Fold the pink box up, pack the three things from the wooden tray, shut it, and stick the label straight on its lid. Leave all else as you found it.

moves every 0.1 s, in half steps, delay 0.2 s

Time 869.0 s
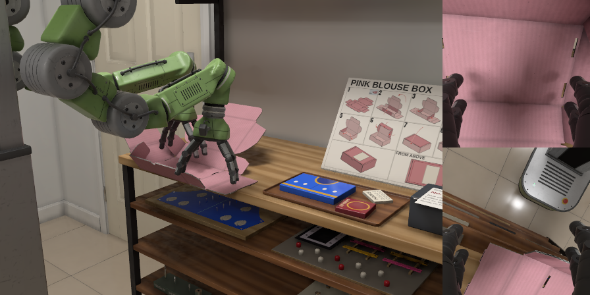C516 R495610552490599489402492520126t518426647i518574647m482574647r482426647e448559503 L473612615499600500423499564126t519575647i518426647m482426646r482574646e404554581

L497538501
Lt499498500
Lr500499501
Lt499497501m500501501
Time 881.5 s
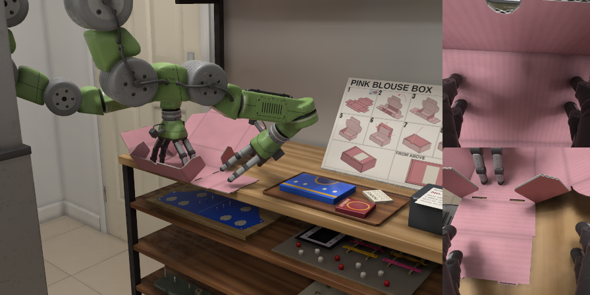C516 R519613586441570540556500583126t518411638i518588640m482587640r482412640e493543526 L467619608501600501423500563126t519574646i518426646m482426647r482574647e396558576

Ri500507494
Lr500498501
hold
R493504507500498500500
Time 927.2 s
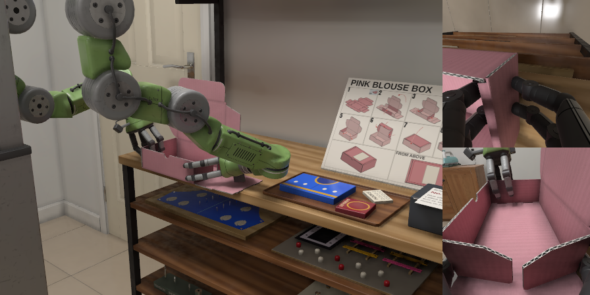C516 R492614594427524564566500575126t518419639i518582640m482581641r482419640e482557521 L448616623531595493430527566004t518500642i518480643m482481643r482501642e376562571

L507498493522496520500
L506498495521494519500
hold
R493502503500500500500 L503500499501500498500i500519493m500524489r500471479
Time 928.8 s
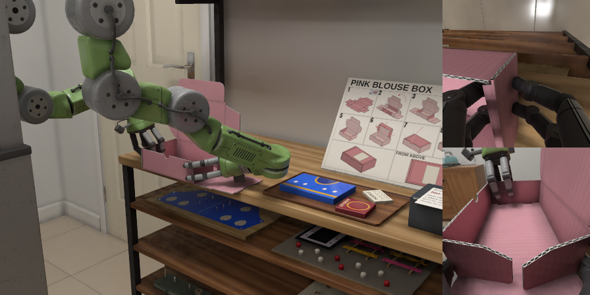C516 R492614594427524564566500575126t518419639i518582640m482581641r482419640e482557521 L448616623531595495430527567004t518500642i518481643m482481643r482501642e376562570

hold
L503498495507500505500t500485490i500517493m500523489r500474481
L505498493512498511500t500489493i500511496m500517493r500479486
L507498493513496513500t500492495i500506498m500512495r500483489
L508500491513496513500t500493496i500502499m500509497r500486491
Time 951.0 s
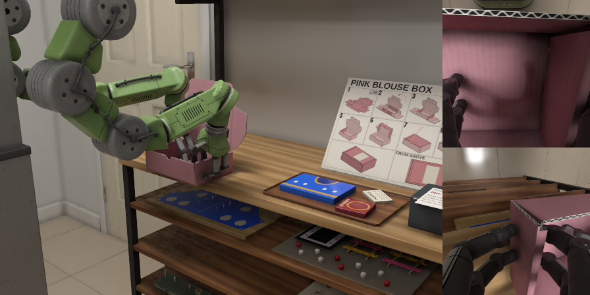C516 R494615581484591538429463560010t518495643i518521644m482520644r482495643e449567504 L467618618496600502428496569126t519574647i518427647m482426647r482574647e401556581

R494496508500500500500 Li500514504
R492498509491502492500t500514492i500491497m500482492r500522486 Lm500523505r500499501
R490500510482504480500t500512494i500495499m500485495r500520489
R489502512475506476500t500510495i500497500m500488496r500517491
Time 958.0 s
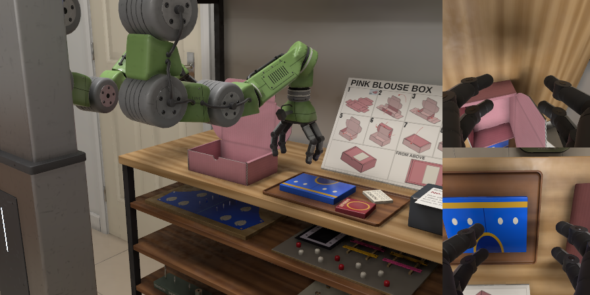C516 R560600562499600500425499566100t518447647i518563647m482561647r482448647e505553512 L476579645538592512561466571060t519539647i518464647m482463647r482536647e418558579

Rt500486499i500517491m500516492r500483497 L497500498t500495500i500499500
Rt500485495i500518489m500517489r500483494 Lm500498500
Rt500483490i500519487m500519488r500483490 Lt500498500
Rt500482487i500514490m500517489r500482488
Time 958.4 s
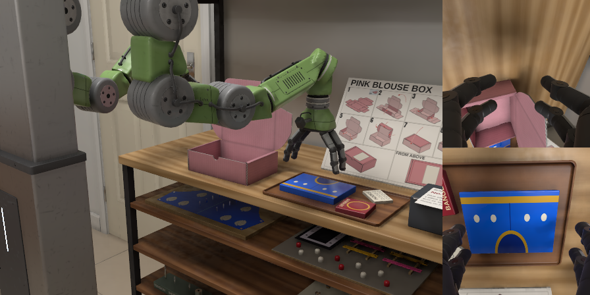C516 R566602559500600500425500566126t518425646i518585640m482583641r482425645e506553512 L476579645537592511562466571054t519536646i518466647m482466647r482534647e418558579

Rt500486489r500486491 L501498498
Rt500493494
L499496497
Rm500499501
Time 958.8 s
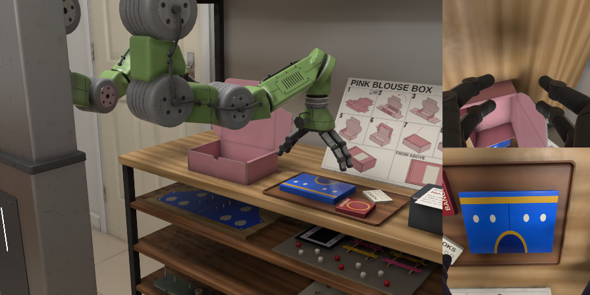C516 R566602560500600500425500566126t518405632i518600630m482601629r482406634e506553512 L476579645537592511562466571054t519535646i518465647m482465647r482535647e418558579

Ri500501499m500497502r500499499
Ri500499500m500496503
R502512497i500498501m500496502
R508534496i500498501
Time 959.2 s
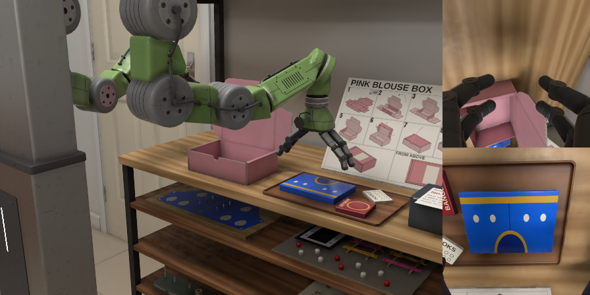C516 R566602560500600500425500566126t518404631i518599631m482599631r482403632e506553512 L476579645537592511562466571054t519535646i518465647m482465647r482535647e418558579

R512550493
R514554493
R512548493
R505538496
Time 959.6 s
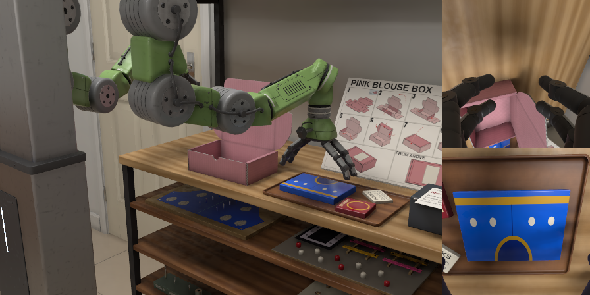C516 R568611559500600500425500566126t518404631i518596632m482596633r482403632e507557511 L476579645537592511562466571054t519535646i518465647m482465647r482535647e418558579

R498530499
R498528499
R498522499
R498510499
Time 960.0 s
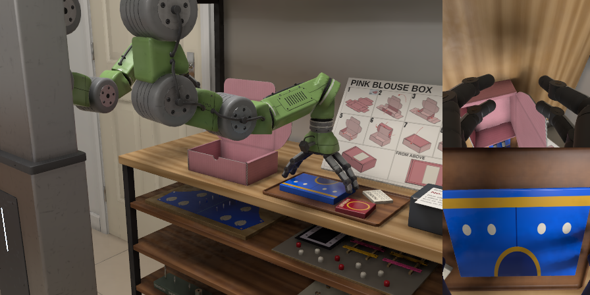C516 R569619558500600500425500566126t518404631i518596632m482595633r482403632e508560511 L476579645537592511562466571054t519535646i518465647m482465647r482535647e418558579

hold
hold
hold
hold
hold
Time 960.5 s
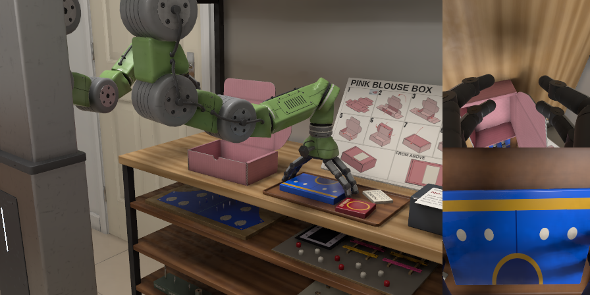C516 R569620558500600500425500566126t518404631i518596632m482595633r482403632e507560511 L476579645537592511562466571054t519535646i518465647m482465647r482535647e418558579

R499498497
R499496497
hold
R498498499
hold
Rt500504503i500497502m500497502r500503502
Rt500509507i500491506m500491506r500509506
Rt500512509i500488508m500488508r500512508
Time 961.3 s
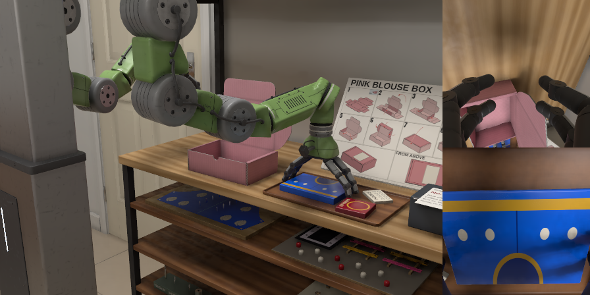C516 R569620558500600500425500566126t518404631i518596632m482595633r482404632e507560511 L476579645537592511562466571054t519535646i518465647m482465647r482535647e418558579

Rt500511508i500489507m500496503r500511507
Rt500502501i500498501m500493504r500502500
Rt500506502i500491504m500485507r500508503
Rt500511504i500482507m500477510r500515506
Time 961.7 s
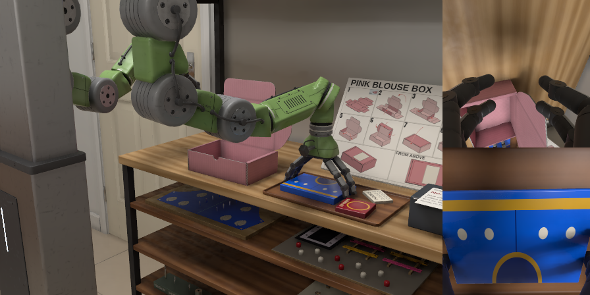C516 R569620558501600500425501566126t518411637i518591636m482590637r482410637e507560511 L476579645537592511562466571054t519535646i518465647m482465647r482535647e418558579

Rt500513506i500481508m500476510r500518508
Ri500483507m500478509
hold
Rt500512506i500485507
Rm500480509r500518508
hold
R498498499
R498486499
R496466499
R482426505e495482504
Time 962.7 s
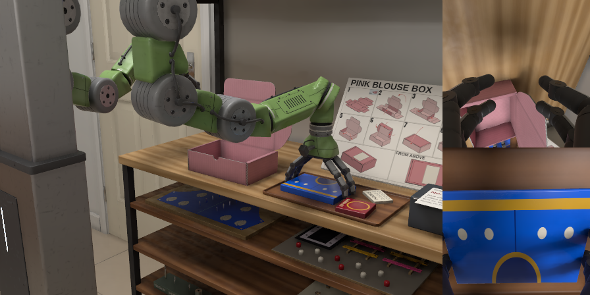C516 R569619558500600500425500566126t518413638i518587637m482587638r482412637e507560511 L476579645537592511562466571054t519535646i518465647m482465647r482535647e418558579

R463396516 Le504508505
R440402535
R423432554
R409462574
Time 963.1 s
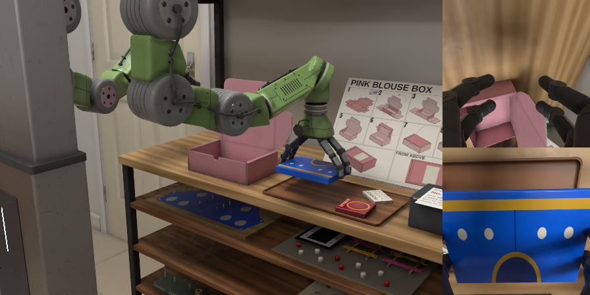C516 R562602562501600500425501566126t518413638i518587637m482587638r482412637e504555512 L476579645537592512562466571054t519535646i518465647m482465647r482535647e418559580

R401478585
R397492588m500481508r500518508
R396500589
R397502588
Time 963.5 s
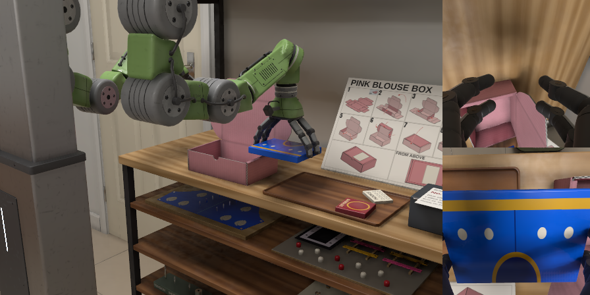C516 R542597578501600500425501566126t518413638i518587637m482587638r482412637e497550517 L476579645537592511562466571054t519535646i518465647m482465647r482535647e418559580

R397502588502498501500e475494548
R396502586e475492551
R404502582
R438498552
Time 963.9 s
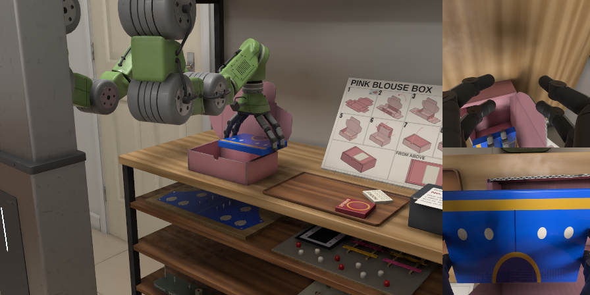C516 R521598597501600499424501565126t518413638i518587637m482587638r482412637e492549527 L476579645537592511561466571054t519535646i518465647m482465647r482535647e418559580

R476498518
hold
hold
Rm500482508r500519509
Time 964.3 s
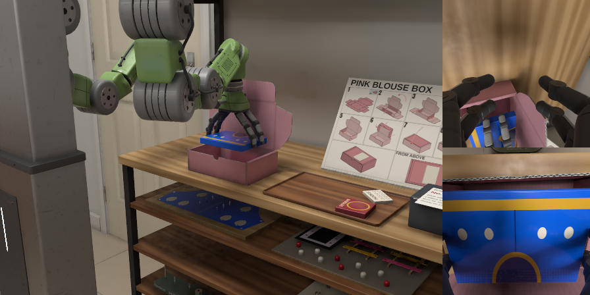C516 R513598604501600500424501565126t518413638i518587637m482587638r482412637e489547531 L476579645537592511561466571054t519535646i518465647m482465647r482535647e418559580

hold
hold
R501500498
hold
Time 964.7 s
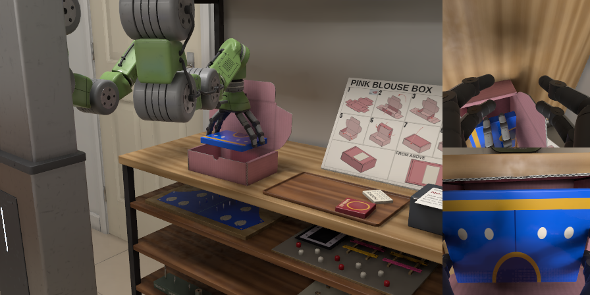C516 R513598604501600500424500565126t518413638i518587637m482587638r482412637e489547531 L476579645537592511562466571054t519535646i518465647m482465647r482535647e418559580

hold
hold
R497508505
R494524513500498500500
R496542509
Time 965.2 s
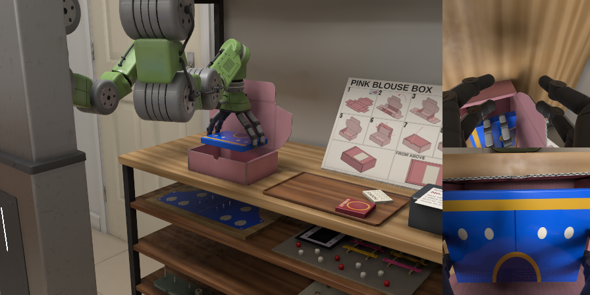C516 R514598604501600500424500565126t518413638i518587637m482587638r482412637e489547531 L476579645537592511562466571054t519535646i518465647m482465647r482535647e418559580

R499556502
R499562497
R498560496
R499546497
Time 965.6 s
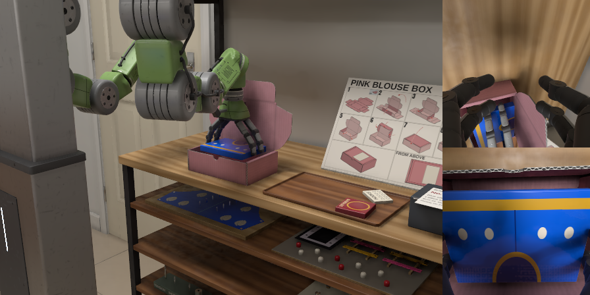C516 R513608606500600499424501564126t518413638i518587637m482587638r482412637e489552532 L476579645537592511561466571054t519535646i518465647m482465647r482535647e418559580

R499532497
R499524497
R499522497
R499512497
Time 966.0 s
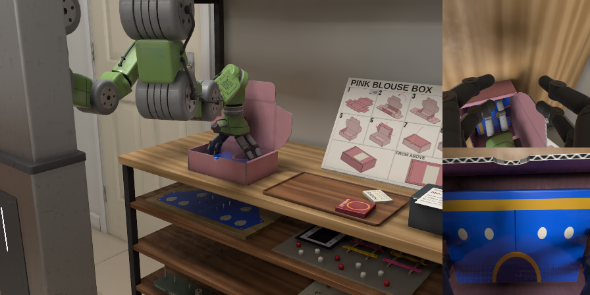C516 R513618606500600500424501565126t518413638i518587637m482587638r482412637e489555532 L476579645537592511561466571054t519535646i518465647m482465647r482535647e418559580

R499504497
hold
hold
Rt500506503i500492504m500492504r500510505
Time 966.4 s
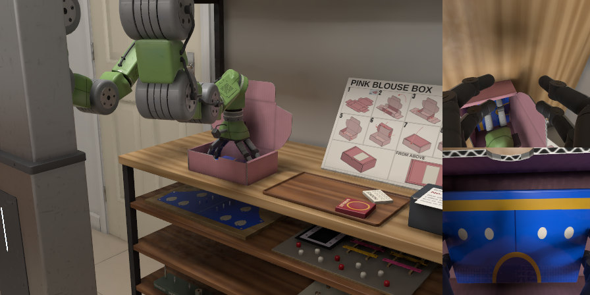C516 R513620606501600500424501564126t518413638i518588637m482588638r482412637e489556532 L476579645537592511562466571054t519535646i518465647m482465647r482535647e418559580

Rt500501500i500500501m500500501r500500501
Rt500499499i500501499m500501499r500499499
Rt500498499i500501499m500500499r500499499
Rt500498499i500501499m500500499r500499499
Rt500498498i500502499m500502499r500498499
Rt500497497i500503498m500503498r500497498
Rt500498498
Rm500503499
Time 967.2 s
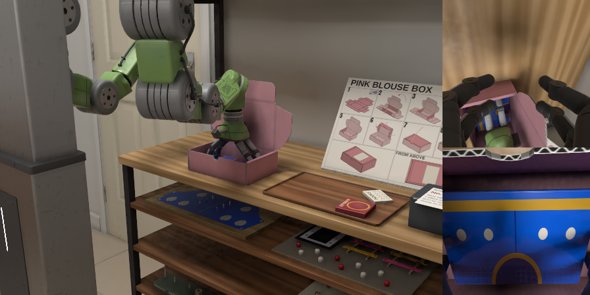C516 R513620606501600500424501564126t518408634i518592635m482592635r482408635e489556532 L476579645537592511561466571054t519535646i518465647m482465647r482535647e418559580

Rt500499499i500501500m500502499
R499486497
R499464497i500501500r500499500
R499432497t500499500
R501398498
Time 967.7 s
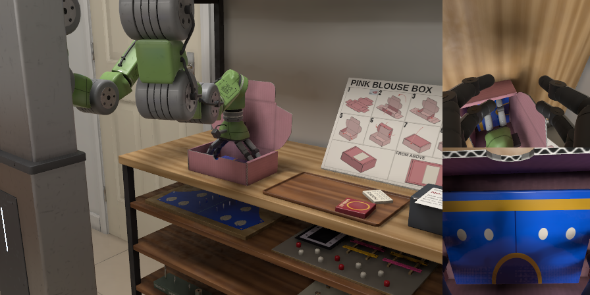C516 R513618606501600500424500565126t518407633i518594634m482595633r482406634e489555532 L476579645537592511562466571054t519535646i518465647m482465647r482535647e418559580

R500402500
R501446498
R499486497
hold
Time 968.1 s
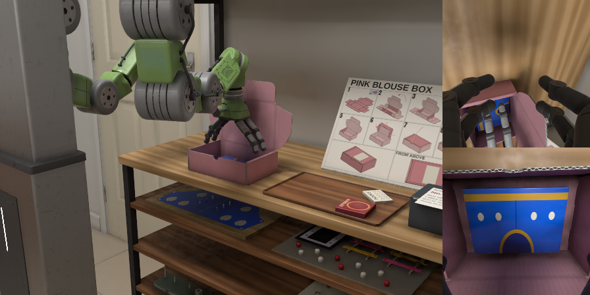C516 R513601606501600500424500564126t518406633i518595634m482595633r482405633e489548532 L476579645537592511561466571054t519535646i518465647m482465647r482535647e418559580

hold
hold
R536494454t500504503i500498500m500498501r500502500
R574490412t500509507i500493505m500492506r500507505
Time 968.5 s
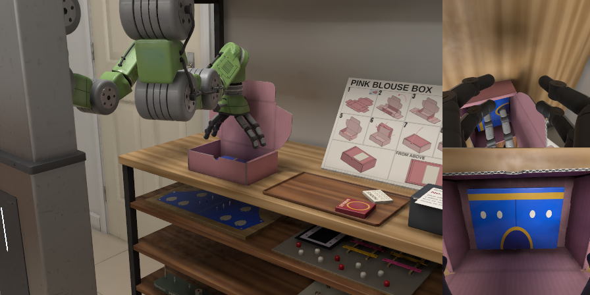C516 R513601606500600500424500565126t518406633i518595634m482595633r482405633e489547533 L476579645537592511562466571054t519535646i518465647m482465647r482535647e418559580

R592490388t500512509i500489508m500488508r500511508
R591488390500498500500t500512508i500489508r500511508
R591490390t500512507i500487508m500489507r500512507
R590490392t500510504i500486506m500487506r500514506
